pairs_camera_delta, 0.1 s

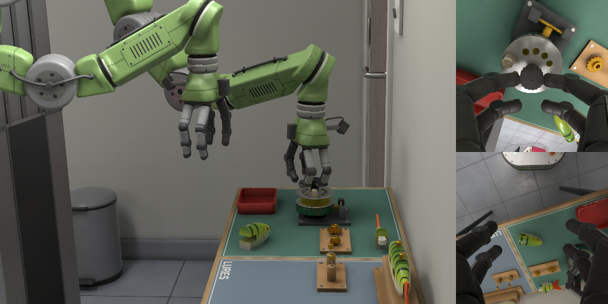R -43 -14 1493, 4 96 27, 40 -26 88, 85, tips 18 -51 147, 18 51 147, -18 51 147, -18 -51 147. L 167 70 1590, -3 97 25, 32 25 -91, 23, tips 18 19 131, 18 -21 131, -18 -20 130, -18 20 130. Base. Camera 1359, -4 -96 -27

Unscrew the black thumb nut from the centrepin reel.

R: position x=+0 y=+0 z=+0 rotation rx=+0.0 ry=+0.0 rz=+0.1 grip=+1 thumb thumb_x=+0 thumb_y=-1 thumb_z=+0 index index_x=+0 index_y=+0 index_z=+0 middle middle_x=+0 middle_y=+0 middle_z=+0 ring ring_x=+0 ring_y=+0 ring_z=+0 | L: position x=-1 y=+2 z=+1 rotation rx=+0.0 ry=+0.0 rz=-0.1 grip=+2 thumb thumb_x=+0 thumb_y=+3 thumb_z=+0 index index_x=+0 index_y=+0 index_z=+1 middle middle_x=+0 middle_y=+5 middle_z=+0 ring ring_x=+0 ring_y=-5 ring_z=+0 | base forward=+0 left=+0 turn_left=+0.0
